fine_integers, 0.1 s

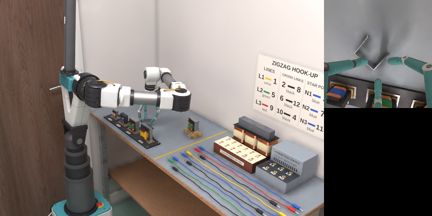R 438 -24 844, -3 14 -99, -35 -93 -12, 47, tips 0 -30 200, 25 15 200, -26 15 200. Base. Camera -623 -1727 1837, 51 75 -42, 82 -57 0
43804,-2408,84409,-29587,5248,860,4654,0,-3007,19956,2546,1457,20014,-2557,1493,19967,0,0,0

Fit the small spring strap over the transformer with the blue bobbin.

43788,-1874,85098,-30197,1445,479,6468,0,-3854,19953,3391,1982,20002,-3352,1912,19963,1,-8,-1
